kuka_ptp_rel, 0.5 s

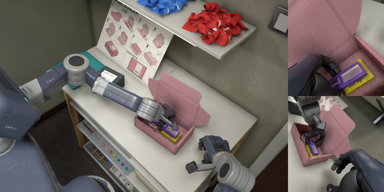R joints 81 73 -66 99 98 -72 -27, 477 -314 156, 15 14 -98, 76 62 20, 32, tips 15 23 124, 24 70 126, 6 70 125, -10 40 67, -22 39 59. L joints -4 85 -96 70 50 -76 82, 557 -101 37, 1 0 -100, -100 0 -1, 39, tips 15 -19 125, 24 -73 126, 6 -73 125, -10 -43 56, -22 -42 51. Torso joints 461. Base. Camera 14 -400 925, 52 40 -76, 65 -76 4

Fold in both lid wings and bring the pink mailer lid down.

R: GRIP(31.7)
L: GRIP(44.0)
L: SET_index({index_x 0.1, index_y -1.3, index_z 0.0})
L: SET_middle({middle_x 0.0, middle_y -1.1, middle_z 0.0})
L: SET_ring({ring_x 0.4, ring_y 2.0, ring_z 7.8})
L: SET_little({little_x -0.4, little_y 1.7, little_z 6.9})
